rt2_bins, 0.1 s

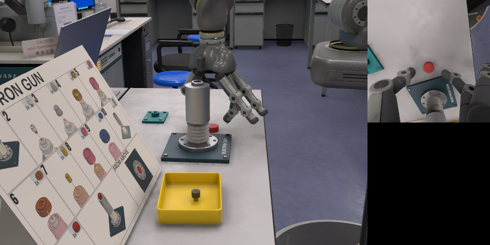R 388 366 51, 0 0 -100, -98 21 0, 63, tips 0 -45 176, 30 123 158, 0 42 178, -30 123 159. Camera 109 1430 427, 30 -89 -34, -95 -31 -2

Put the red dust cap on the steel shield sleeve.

0 128 128 125 128 128 128 152 128 132 128 128 128 128 128 126 128 128 128 128
